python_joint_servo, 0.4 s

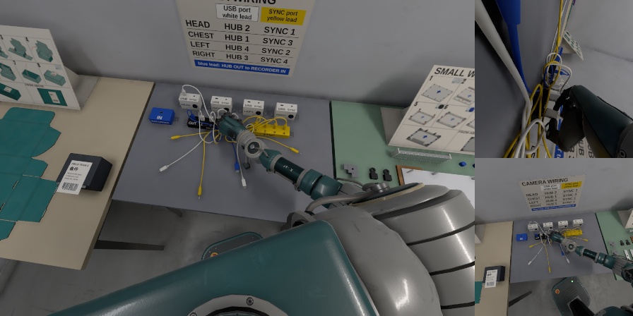R joints 7 28 -38 82 -83 -14 43, 584 -148 50, 86 -34 -37, 41 90 12, 6, tips 16 32 106, 18 62 108, 7 44 70, -10 40 62, -21 39 55. Torso joints 843. Base. Head -18 65. Camera 109 -22 741, 39 -13 -91, -31 -95 0
arm.servo_j([0.119, 0.494, -0.656, 1.429, -1.440, -0.242, 0.754])
arm.gripper.move(0.006)
arm.move_thumb(0.016, 0.032, 0.106)
arm.move_index(0.018, 0.062, 0.108)
arm.move_middle(0.007, 0.044, 0.070)
arm.move_ring(-0.010, 0.040, 0.062)
arm.move_little(-0.021, 0.039, 0.055)
torso.move(0.843)
base.move(0.000, 0.000, 0.000)
head.move(-0.316, 1.142)

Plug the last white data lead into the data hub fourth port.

arm.servo_j([0.207, 0.595, -0.785, 1.526, -0.877, -0.326, 0.319])
arm.gripper.move(0.010)
arm.move_thumb(0.018, 0.029, 0.107)
arm.move_index(0.018, 0.065, 0.108)
arm.move_middle(0.007, 0.044, 0.074)
arm.move_ring(-0.010, 0.040, 0.066)
arm.move_little(-0.021, 0.039, 0.059)
